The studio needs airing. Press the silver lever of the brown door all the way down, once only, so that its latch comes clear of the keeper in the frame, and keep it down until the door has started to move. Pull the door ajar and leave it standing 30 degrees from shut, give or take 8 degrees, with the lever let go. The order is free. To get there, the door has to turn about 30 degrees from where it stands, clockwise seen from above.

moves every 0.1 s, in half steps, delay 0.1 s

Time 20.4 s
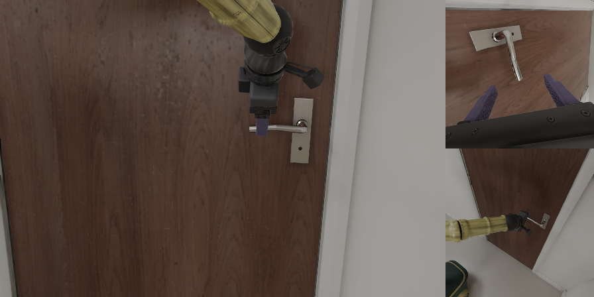C515 R523541463506567574494574433063e473482363

R504556571
R505552563
R503540547
R503526528
R503510512
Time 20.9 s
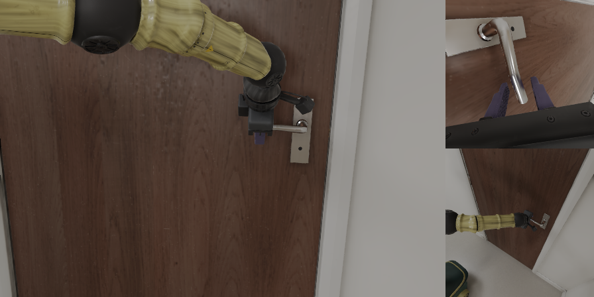C515 R524555480506567574495574433040e465499384

R502504504
hold
R500500500500500500460
hold
hold
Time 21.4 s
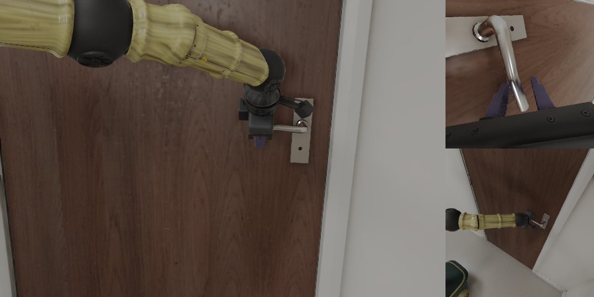C515 R524556481506567574495575434027e464500386

hold
hold
hold
R504512500498502486500
R508524499497502470500
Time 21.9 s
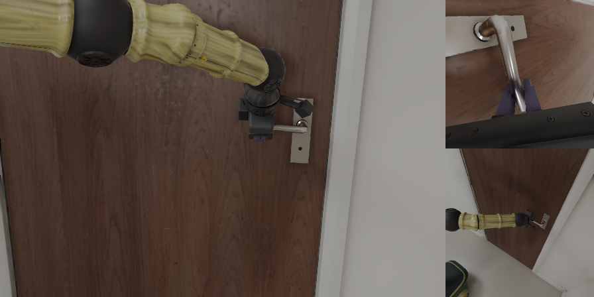C515 R524556481508567574497574433015e464500386

R510530499498500466500
R512528499498500464500
R514528500498500464500
R516526500498500464500
R518524500498500464500
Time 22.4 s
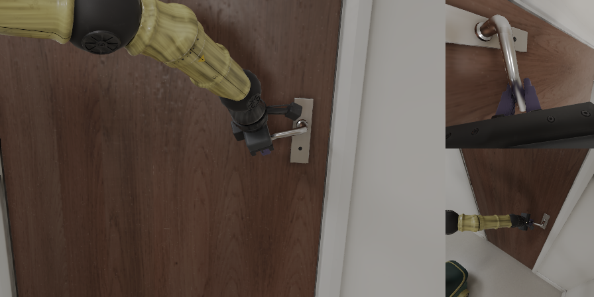C515 R528564481533561572525568431015e467496381

R520524500496500463500
R522522500496500463500
R522520500496500465500
R518514500497500472500
R512510499498500480500
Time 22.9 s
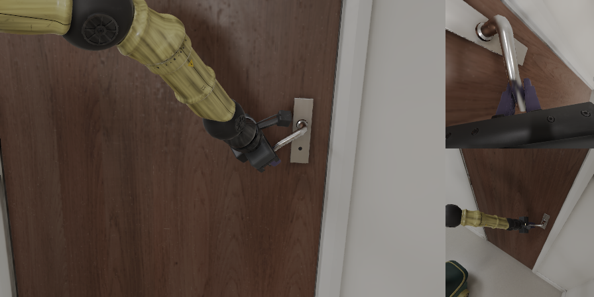C515 R534569480551549570544555429015e462496389

R505506492
R502506480496504496500
R497506457496506498500
R493506437496510498500
R487506418496512498500
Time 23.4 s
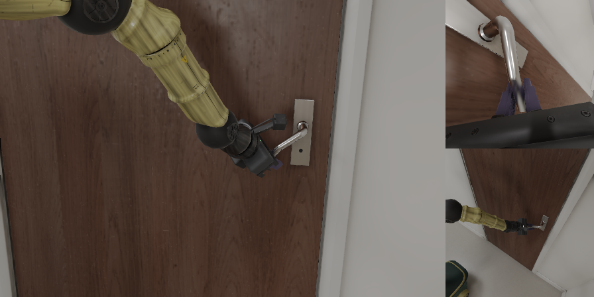C515 R533569474556547569543554428015e462491390

R482506409496514500500
R474504407498514504500
R468502410499514510500
R459496415504512519500
R452490420507512527500e514440445
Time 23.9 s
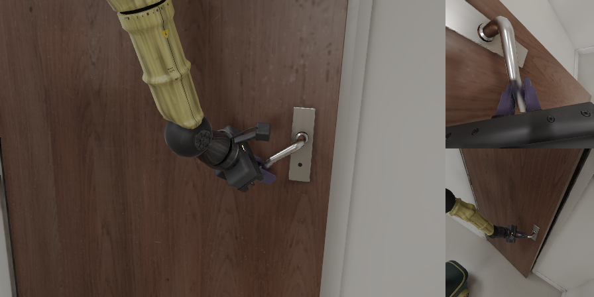C515 R527569449564549559529556422015e462473387

R448488426509512531500e515442437
R447486432511512531500e513448433
R449486436511512531500e512454429
R448484440513510532500
R446482442515510532500
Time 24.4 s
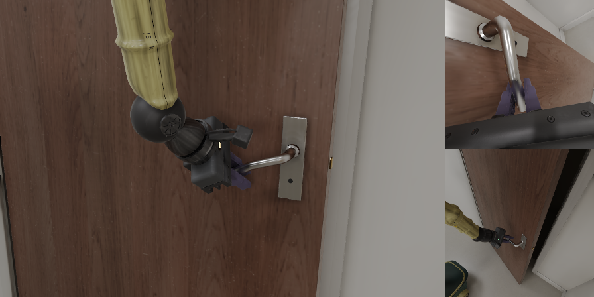C515 R512563427555561557499569427015e466456367

R446482440515512532500
R444482440515512530500
R444482440515512530500e502474410
R446482444515512528500
R449484450514510522500
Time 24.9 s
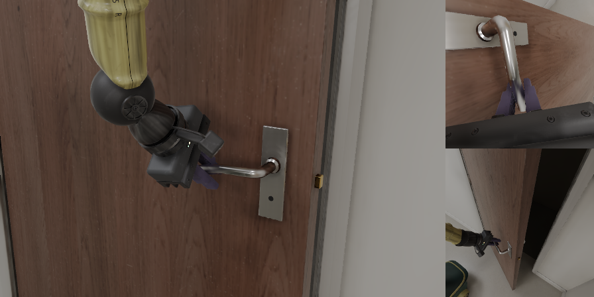C515 R500558412547566558474574438015e466448350

R462490466510508515500
R476496481507504509500
R490498497
R495500506502500504500
hold
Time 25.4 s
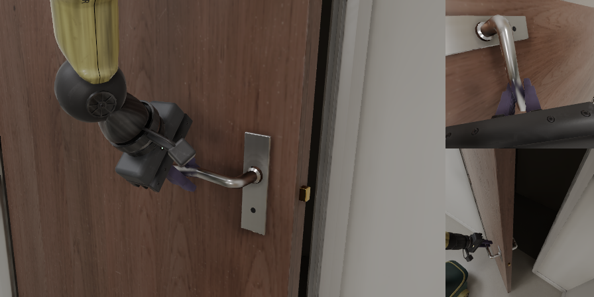C515 R493556404545567560464575444015e465445338

hold
R496500504502500502529
hold
hold
hold
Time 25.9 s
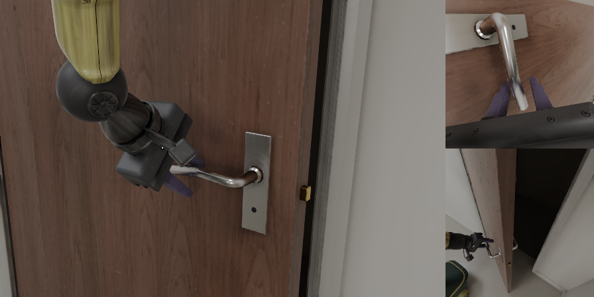C515 R493556405544567560464575444044e466445338

R498496498500500502514
R486478482
R472458463500500500511e476460463
R461442447e463444448
R458436441
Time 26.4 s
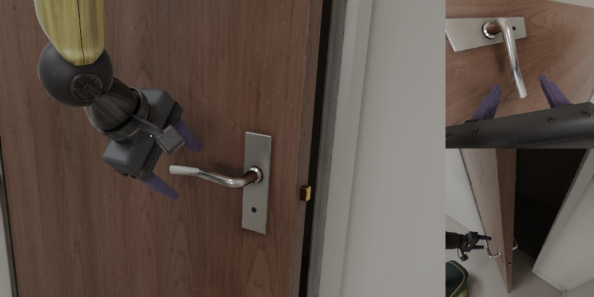C515 R488548398544567560463574444069e460437331

R461440447
R468452458e452444479
R483472476e470466495
Re490488499
hold
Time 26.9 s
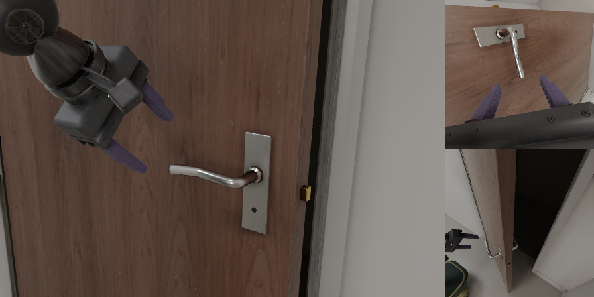C515 R481538388544567560463574444069e451425325

R500502500
R498500500
hold
hold
hold
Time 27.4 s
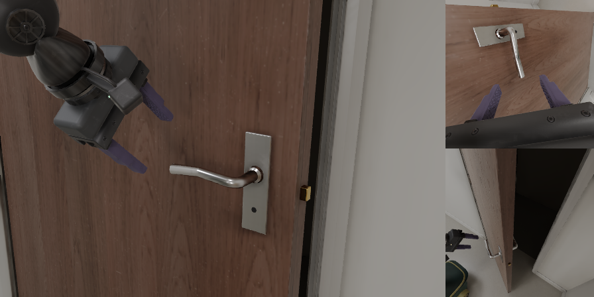C515 R481538388544567560463574444069e451425325

hold
hold
hold
hold
hold
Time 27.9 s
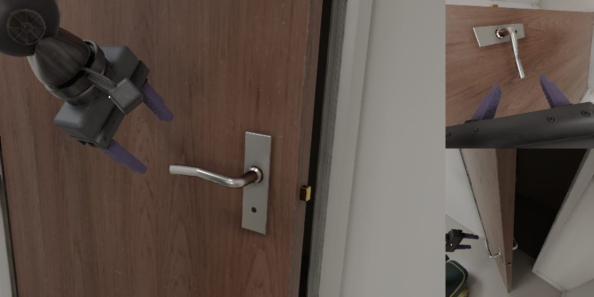C515 R481538388544567560463574444069e451425325

done
